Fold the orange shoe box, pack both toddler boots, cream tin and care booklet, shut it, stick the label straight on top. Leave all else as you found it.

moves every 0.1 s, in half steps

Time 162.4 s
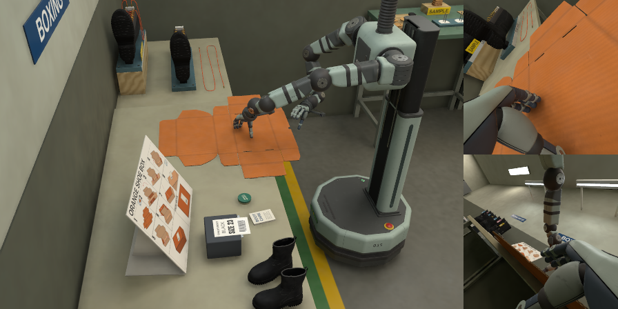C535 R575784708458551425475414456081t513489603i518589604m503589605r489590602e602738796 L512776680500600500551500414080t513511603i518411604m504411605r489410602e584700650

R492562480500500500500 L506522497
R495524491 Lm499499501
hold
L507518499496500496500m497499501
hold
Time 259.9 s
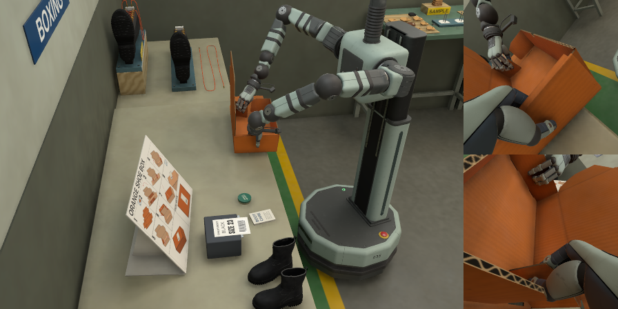C535 R510769713466594496458481411000t513531604i518540605m504542604r490545601e563680781 L522768642500600500506500400009t517466603i521445608m504443603r489444602e581683603

hold
L501500499
hold
hold
L501492499
L501486499
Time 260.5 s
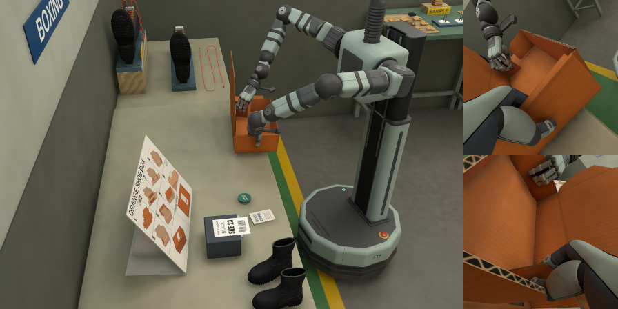C535 R510769713466594496459481411000t513531604i518540605m504542604r490545601e563680781 L522768642500600500506500400009t517466603i521446608m504443603r489444602e581683603

L501484499
L501488499
L500496497
L502504496
L502508496
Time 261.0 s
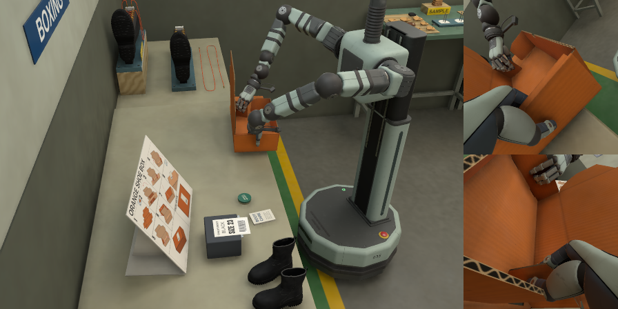C535 R510769713466594496458481411000t513531604i518540605m504542604r490545601e563680781 L522767642500600500506500400009t517466603i521446608m504443603r489444602e581682603

L501508499
L501506499
L501504499t503475487m500501500r500503499
hold
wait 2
R504510504t508525488i497480489r500498499
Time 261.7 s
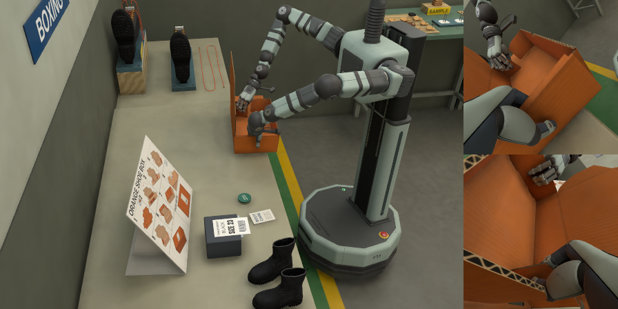C535 R510769713466594496459481411000t513531604i518540605m504542604r490545601e563680781 L522768642500600500506500400009t517467603i521446608m504443603r489444602e581683603

R501504504t508526488
R500500503
R500496503 L501496499
hold
R500496500 L504494499
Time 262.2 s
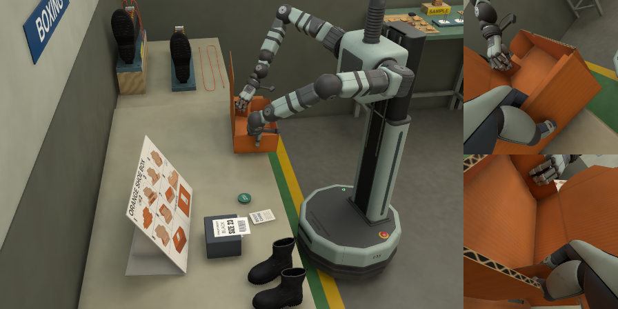C535 R509768714467594496458482411000t513531604i518540605m504543604r490545601e563679782 L522768642500600500506500400009t517467603i521446608m504444603r489444602e581683603

L504494499
hold
hold
hold
L504500499
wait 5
R504498499 L504498496
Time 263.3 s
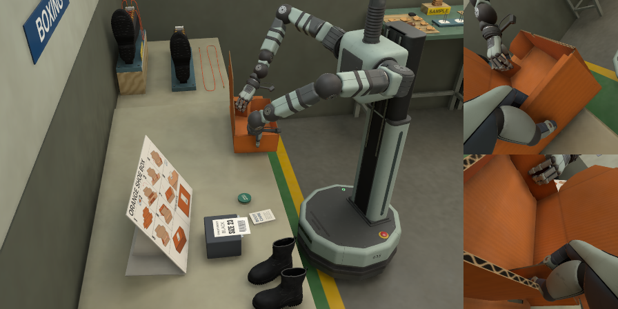C535 R509768714467594496458482411000t513531604i518540605m504543604r490545601e563679782 L522768642500600500506500400009t517467603i521446608m504444603r489444602e581682603

hold
hold
hold
Rt506525488m499493496r500496499 L503506500t503481491i495525491m500500499
L501514499t503484493i495523493m500499500
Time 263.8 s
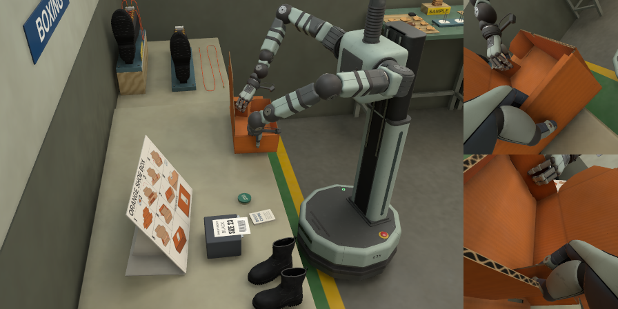C535 R509768713467594496458482411000t513531604i518540605m503543604r489546602e563679782 L522768642500600500506500400010t518467604i522446608m504444603r489445602e581683603

R503498500 L501520499t502486494i495522493m500498500r500502499
Ri497481489m501496498r501495498 L503520497t501487495m500497501
Rm501497499 L503522497t503487495i500520494m500498501
L503530494499500499500i499518495
Rm501495497 L503534494t502486495i499518494m500499501r500500501
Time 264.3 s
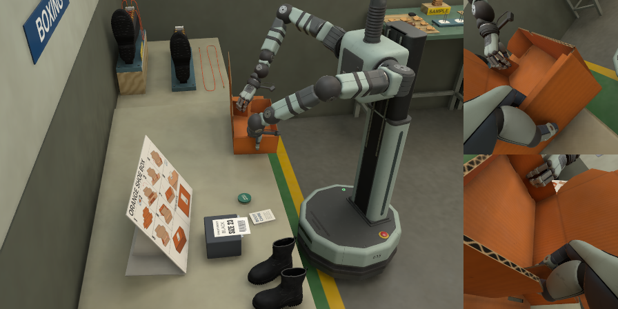C535 R510768714466594496459482411000t513531604i518540605m503544605r490546602e563679781 L522771642500600501506501400013t517470604i518449608m503441604r489446601e580686604

L504538493t498485495i499519494
L504536493
L506534492r500501500
hold
Li497518494r500502500
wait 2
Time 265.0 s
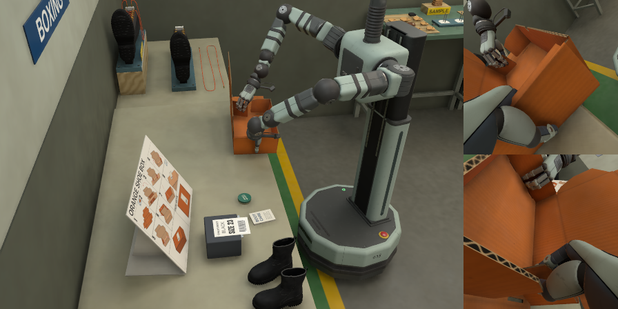C535 R510768714466594496458482411000t513531604i518540605m503543605r490546602e563679781 L521774643500600501506501400014t515472605i519449608m503440604r489447602e580689605

L506530492r501502499
L506536489
L506534489
hold
hold
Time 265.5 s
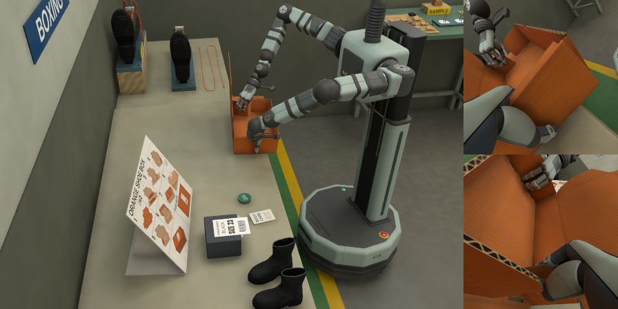C535 R510768714466594496459482411000t513531604i518540605m503543605r490546602e563679781 L521775643499600501506501400015t514472605i519450607m503440604r490447602e580690605

L506534489
Rm500494497r501494497
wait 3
Rm501495498 L506522486t501476490i497522492m500502499
L505510485497500497500t502469485i496526489m500504499r500502499
L502502484i497527489m500504499
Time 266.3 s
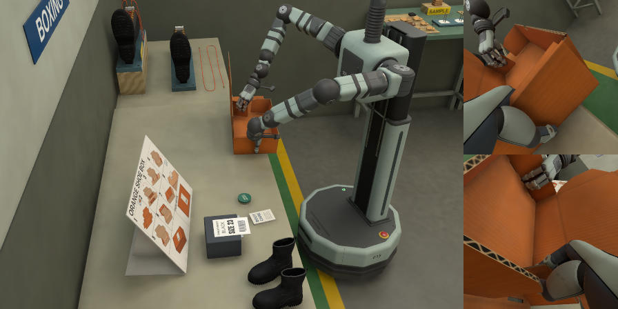C535 R510768713467594496459482411000t513531604i518540605m503543605r490546602e563679781 L521775642500600500505500400013t514472605i519449608m503442604r490447601e580689605

L503494489
L506490492i497528488
Rm501494497r500494497 L506488495
R504498504 L506490497
hold
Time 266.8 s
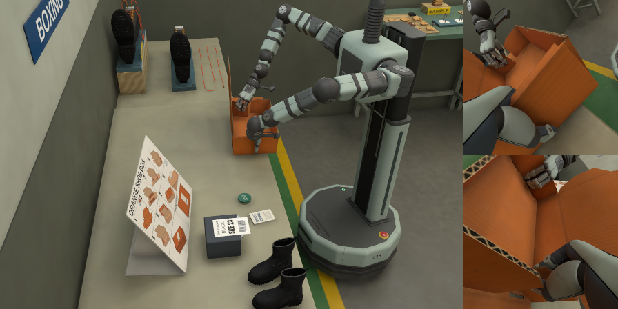C535 R510768713467594496459482411000t512531604i518539605m503544605r489547602e563679782 L521773641500600500506500400012t513471605i517449608m503444603r490447601e580687604

hold
Ri497482490m501493496
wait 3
Rm500492495 L500498494t502484494i499515496r500501500
L497496491t500499500i500499500r500501500
L499490493496502501500t500501500m500499500r500499500
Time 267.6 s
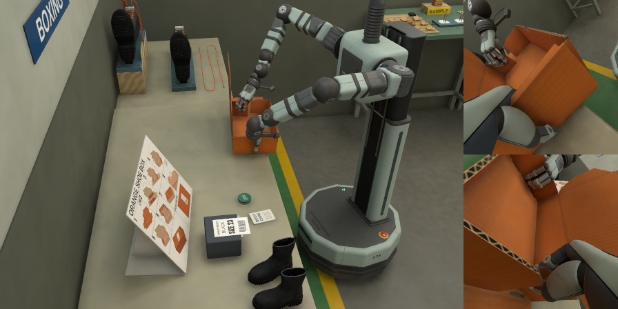C535 R510768713467594496459482411000t512531604i518539604m503543605r489547602e563679782 L521773641500600500505500400013t513472605i517448608m503444603r490447602e580687605

Ri497484491m501494497 L502484496489502500500
L503478500483500500500t500500499i500498500m500498500r500499500
L504478502483500500500t500501499i500497500m500498500r500499500
L503482500483500500500t500505499i499495499m500495500r500495500
Rm501493496r501492496 L503488500486500500500t500507500i500492498m500492501r500493500
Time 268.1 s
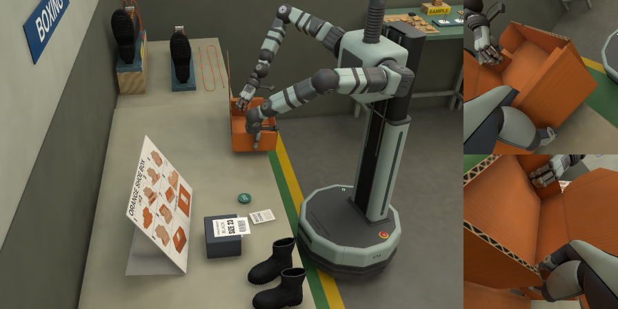C535 R510768713467594496459482411000t512531604i518539604m503544605r489547602e563679782 L521768640501599487505487401019t512475604i517444608m503441603r490444602e579680609

L504494499490500501500i500494495r500494500
L503498500496500501500i501492495m500496501r500495500
Lt500501500i501496496m500500501
Ri497483491m500492496r501494497 Li501501499
Lt500499500i500505502m500502501
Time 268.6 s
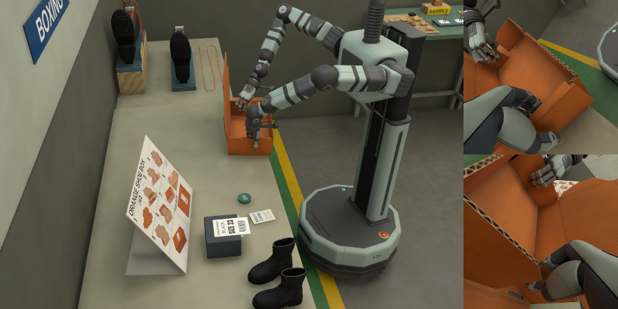C535 R509768714467594496458482411000t512531604i518539605m504543604r489546602e563679782 L521768640500598482505482402032t512480604i518436603m503435605r490436602e579678611

Li500506502r500500501
Li500504502m500502500
Lt500498500i500496501m500499500r500503500
L503498497t500496500m500499500r500506500
hold
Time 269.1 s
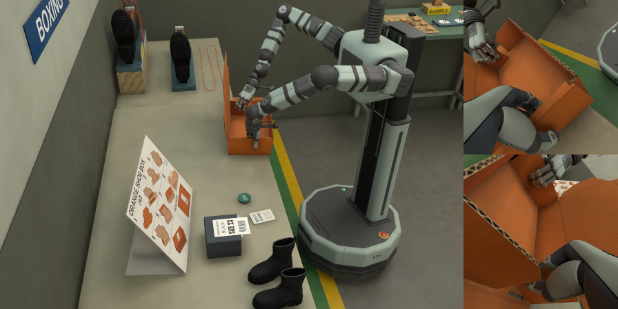C535 R509768714467594496458482411000t512531604i518539605m503543605r489546602e563678782 L521768640500598483505483402029t512479604i518438606m503436605r490437602e579679611

Lt500496500r500500499
Lt500497500r500499499
Lt500497500
Lt500497500
Lt500497500
Lt500497499i500503500m500502500
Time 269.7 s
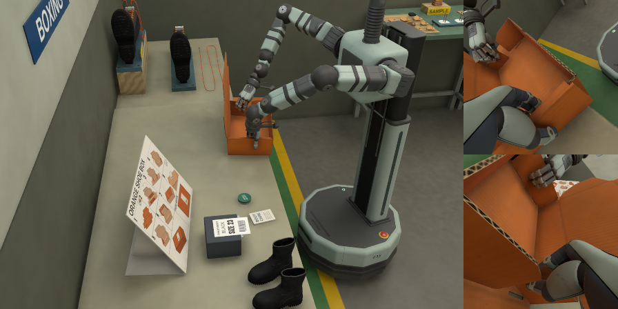C535 R509768714467594496459482411000t512531604i518539605m503543605r489546602e563678782 L521768640500598483505483402025t513473605i518435606m503435606r489436602e579678611

Lt501486494i499510498m500506498r500502500
Lt503476489i499516496m500509497r500504499
Lt503474487i499516496m500509497r500505499
Lt503479490i500514496m500508498
Lr500503500
